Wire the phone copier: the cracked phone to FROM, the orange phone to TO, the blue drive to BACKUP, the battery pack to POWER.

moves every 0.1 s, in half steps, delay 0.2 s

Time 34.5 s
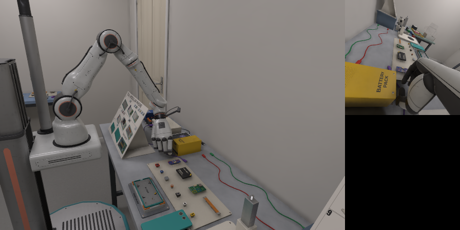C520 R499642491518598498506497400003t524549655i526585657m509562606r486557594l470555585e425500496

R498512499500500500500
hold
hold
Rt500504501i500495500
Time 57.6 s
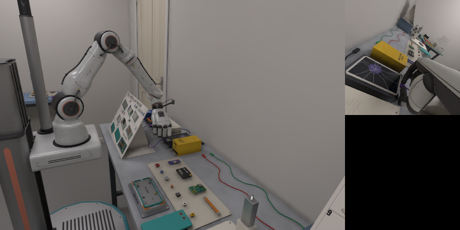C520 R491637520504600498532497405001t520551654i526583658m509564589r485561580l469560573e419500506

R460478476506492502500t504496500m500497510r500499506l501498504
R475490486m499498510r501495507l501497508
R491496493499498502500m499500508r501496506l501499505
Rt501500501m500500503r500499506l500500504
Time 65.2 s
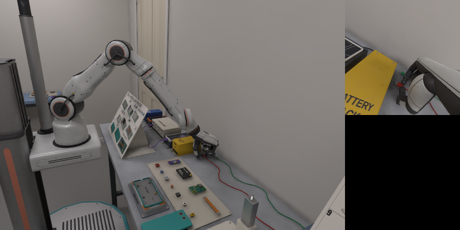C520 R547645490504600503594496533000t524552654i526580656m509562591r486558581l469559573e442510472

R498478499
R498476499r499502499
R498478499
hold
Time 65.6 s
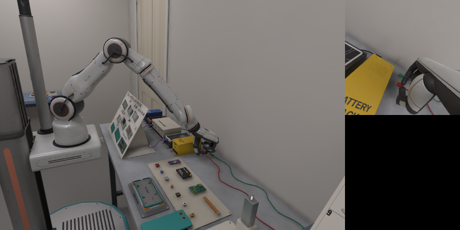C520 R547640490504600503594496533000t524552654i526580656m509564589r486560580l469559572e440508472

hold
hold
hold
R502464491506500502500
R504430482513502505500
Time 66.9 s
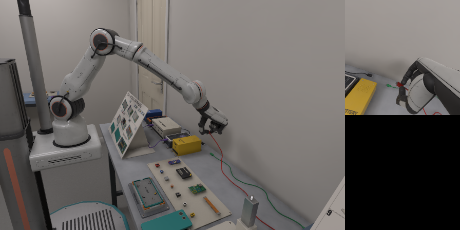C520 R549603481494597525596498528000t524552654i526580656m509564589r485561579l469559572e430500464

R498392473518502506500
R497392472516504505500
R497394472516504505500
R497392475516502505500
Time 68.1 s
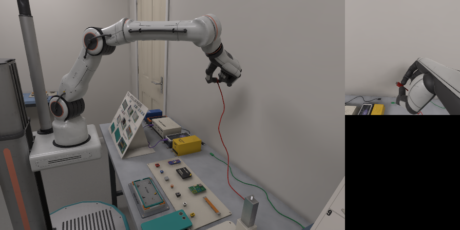C520 R548536467488582557598500520000t524552654i526580656m509564589r485561579l469559572e427500454

R486442505
R485440506504500501500
R485444509504500501500
R483446509504500501500
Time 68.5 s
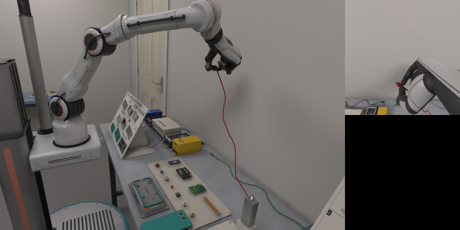C520 R546523468489579560598500519000t524552654i526580656m509564589r485561579l469559572e428500453

R478442516
R474442517503500500500
R467442523
R463440524
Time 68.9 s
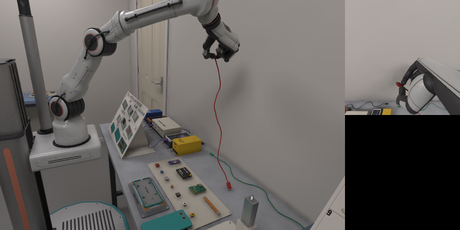C520 R543511470488578562598500519000t524552654i526580656m509564589r485561579l469559572e428500453

R459440529
R455444531
R451452533
R447458532
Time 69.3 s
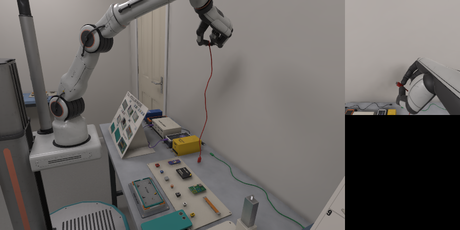C520 R536498475488577563598499519000t524552654i526580656m509564589r485561579l469559572e424497456

R441470530
R435480528
R431488527
R429494526497498500500
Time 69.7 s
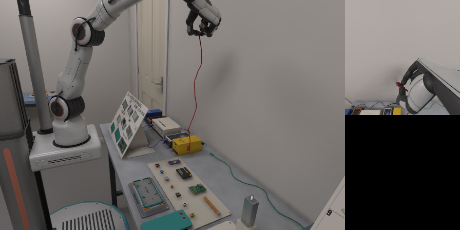C520 R525490482488577563598499519000t524552654i526580656m509564589r485561579l469559572e413491460

R426500526
R426502526497498500500
R427502525
R426502526497498500500
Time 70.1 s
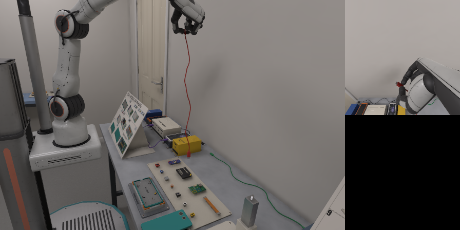C520 R509489488489577562598499519000t524552654i526580656m509564589r485561579l469559572e395485467

R426502526
R427502525496498502500
R438502520
R451502517
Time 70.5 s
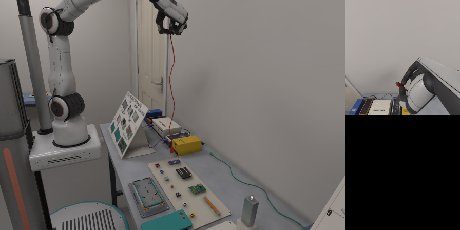C520 R493490494489578562598499519000t524552654i526580656m509564589r485561579l469559572e378483472

R474500510
R493500502
R501500498499498502500
hold
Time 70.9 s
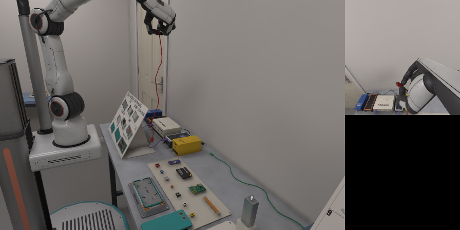C520 R482491497489579561598499519000t524552654i526580656m509564589r485561579l469559572e368483475

R500498500500498500500
hold
hold
hold
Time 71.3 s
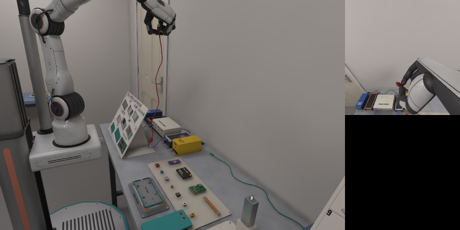C520 R483491497487579560598500521000t524552654i526580656m509564589r485561579l469559572e368483475

hold
hold
hold
hold
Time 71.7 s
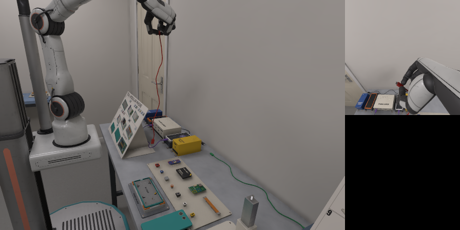C520 R483491497487579560598500521000t524552654i526580656m509564589r485561579l469559572e369483475

hold
hold
hold
hold
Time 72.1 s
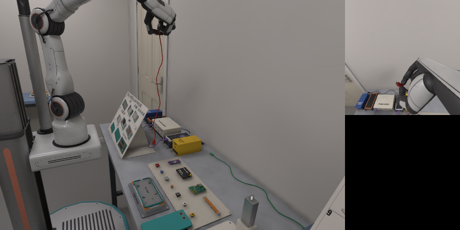C520 R483491497487579560598500521000t524552654i526580656m509564589r485561579l469559572e369483475

hold
hold
hold
hold
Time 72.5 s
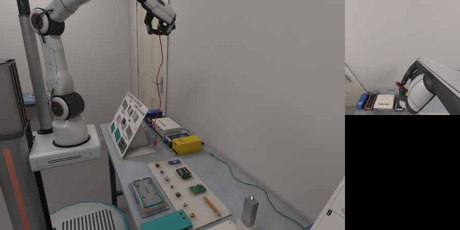C520 R483491497487579560598500521000t524552654i526580656m509564589r485561579l469559572e369483475

hold
hold
hold
hold
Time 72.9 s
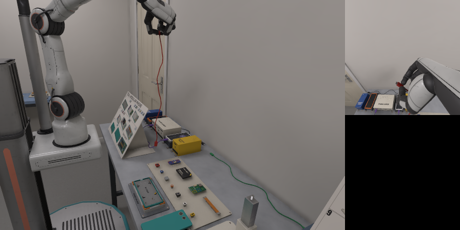C520 R483491497487579560598500521000t524552654i526580656m509564589r485561579l469559572e369483475

hold
hold
hold
hold
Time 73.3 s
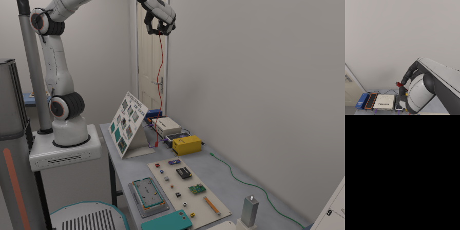C520 R483491497487579560598500521000t524552654i526580656m509564589r485561579l469559572e369483475

hold
hold
hold
hold
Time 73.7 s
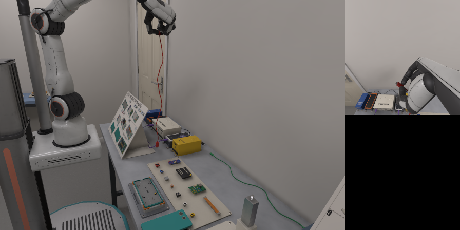C520 R483491497487579560598500521000t524552654i526580656m509564589r485561579l469559572e369483475

hold
hold
hold
hold
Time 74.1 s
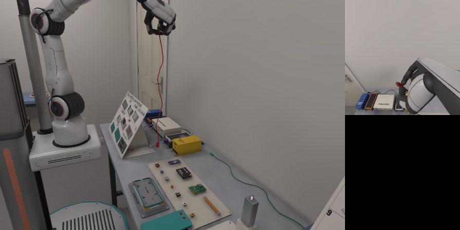C520 R483491497487579560598500521000t524552654i526580656m509564589r485561579l469559572e369483475

hold
hold
hold
hold
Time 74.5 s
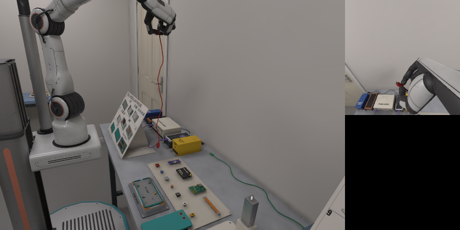C520 R483491497487579560598500521000t524552654i526580656m509564589r485561579l469559572e369483475

hold
hold
hold
hold
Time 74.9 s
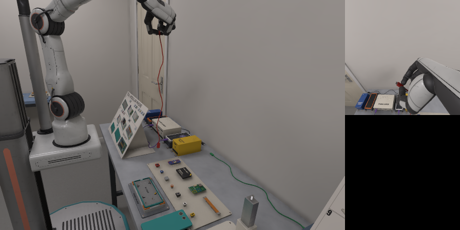C520 R483491497487579560598500521000t524552654i526580656m509564589r485561579l469559572e369483475

hold
hold
hold
hold
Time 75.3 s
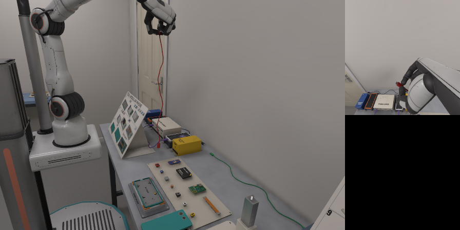C520 R483491497487579560598500521000t524552654i526580656m509564589r485561579l469559572e369483475

hold
hold
hold
hold
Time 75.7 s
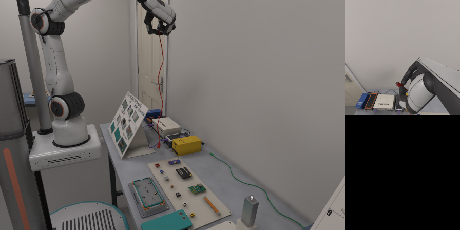C520 R483491497487579560598500521000t524552654i526580656m509564589r485561579l469559572e369483475

R499518494491502498500
R500538487482502496500
R498544486481502495500
R499544489481502495500
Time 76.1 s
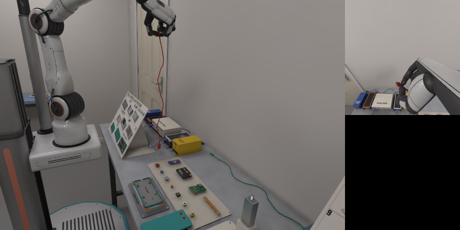C520 R483494496488582557598500520000t524552654i526580656m509564589r485561579l469559572e368483475

R497538495478504496500
R496534502477506497500
R493530512474506497500
R491530518472506496500
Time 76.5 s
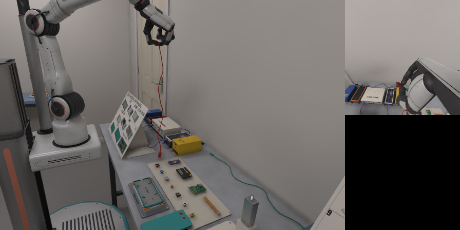C520 R483503494492589544598500518000t524552654i526580656m509564589r485561579l469559572e363484476

R490526523472508496500
R492526524472508496500
R492528527472508496500
R493528532475508496500
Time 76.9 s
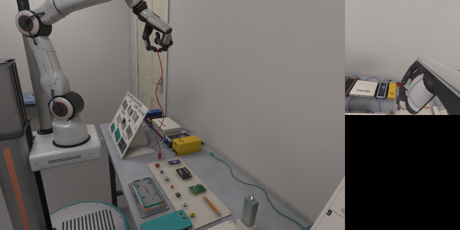C520 R481511497496597525599501512000t524552654i526580656m509564589r485561579l469559572e356486473

R494530543475508496500
R495532555474508497500
R495534568474508500500
R496534576474508500500
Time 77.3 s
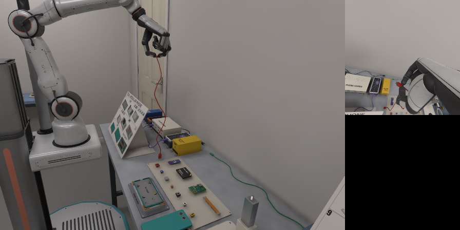C520 R479518504499600505600500505000t524552654i526580656m509564589r485561579l469559572e353487466

R496536586474508500500
R495542598474510500500
R494550599477510500500
R490556594484508500500
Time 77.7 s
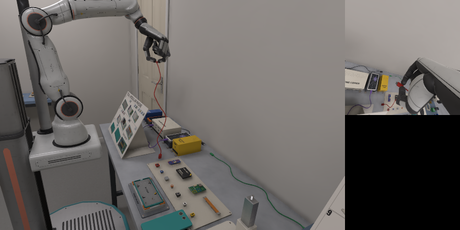C520 R478526520499599485600501498000t524552654i526580656m509564589r485561579l469559572e364484462

R486562586492508501500
R483564580496506502500
R481568576502506501500
R479570575504506501500
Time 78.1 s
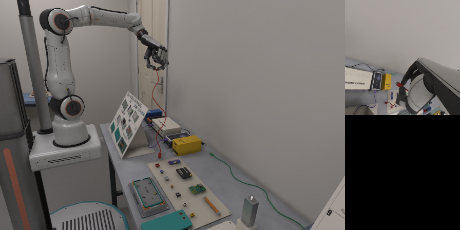C520 R476539540498596474600499491000t524552654i526580656m509564589r485561579l469559572e379483473

R477572571507506501500
R479572570507506501500
R478574564508508499500
R474578559511512499500
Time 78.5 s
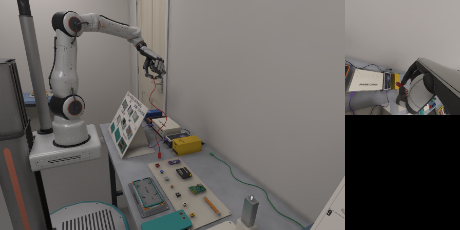C520 R471555558497597476599499486000t524552654i526580656m509564589r485561579l469559572e385484483

R471584553512516497500
R472584549512518497500
R471586546514518498500
R470588545515518497500
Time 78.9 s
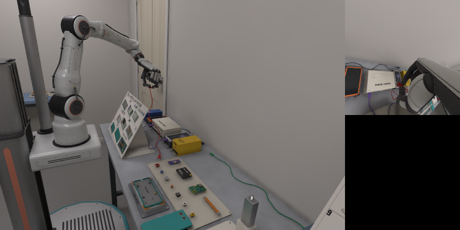C520 R465573571497598482597499475000t524552654i526580656m509564589r485561579l469559572e389486494

R471586543514520495500
R472582539512522497500
R474576533512524497500
R477570526510528497500
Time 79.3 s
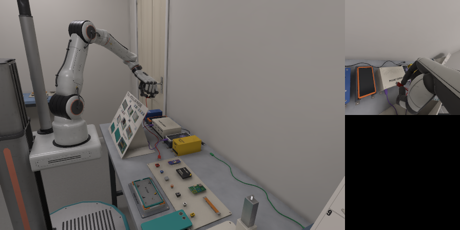C520 R459592582498600491592499461000t524552654i526580656m509564589r485561579l469559572e392490505

R481564521507532498500
R485558513504534498500
R485554509503534500500
R485554509503536500500
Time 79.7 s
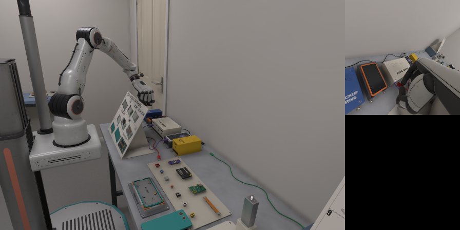C520 R454608588499600497580499441000t524552654i526580656m509564589r485561579l469559572e394497517

R485554509504536498500
R487554507503536500500
R485552506503536500500
R488548506501532498500
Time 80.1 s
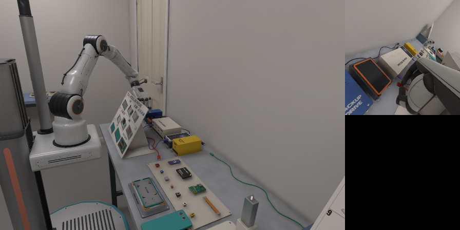C520 R451620591500600499561499421000t524552654i526580656m509564589r485561579l469559572e397505528

R491542505501524498500
R496536505503516500500
R499532502502510501500
R504534501502504501500
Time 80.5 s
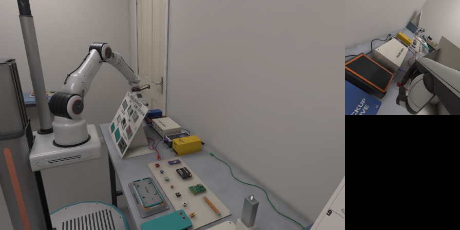C520 R449631593502600499542498409000t524552654i526580656m509564589r485561579l469559572e400514536

R504526501
R501510498
hold
hold
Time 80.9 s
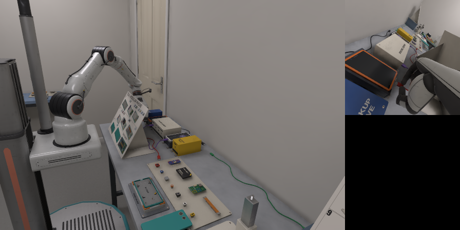C520 R450637593501600500539499408000t524552654i526580656m509564589r485561579l469559572e402519539

hold
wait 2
R499496494
hold
hold
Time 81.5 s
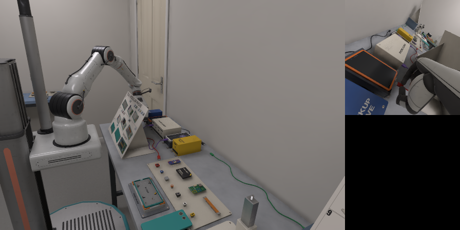C520 R449637593501600500539499408000t524552654i526580656m509564589r485561579l469559572e402518539

hold
R503500500498500499500
R504500501t501510496i502490494
R504500501
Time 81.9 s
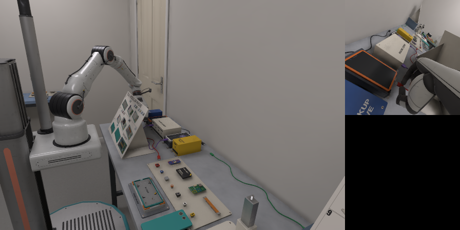C520 R450637593501600500539499408000t524552654i526580656m509564589r485561579l469559572e402518539

R504498501
R506498499
R507498501
R507498501
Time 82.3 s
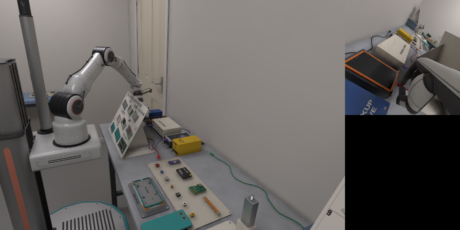C520 R451637594502600499539499408000t524552654i526580656m509564589r485561579l469559572e403519540

R507498501
hold
hold
hold
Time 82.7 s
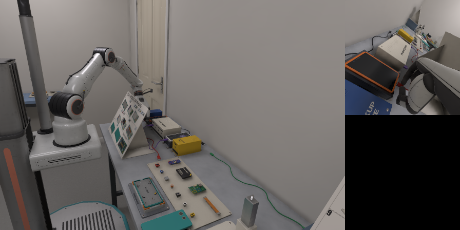C520 R452637594501600499539499408000t524552654i526580656m509564589r485561579l469559572e403520540

R498498499
R495498496
R494498495
R489498494
R488498493
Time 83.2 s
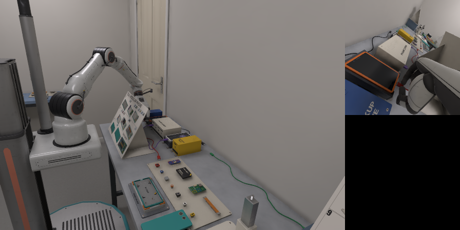C520 R452637594502600499539499408000t524552654i526580656m509564589r485561579l469559572e403520540

R488498493
R492498494
hold
hold
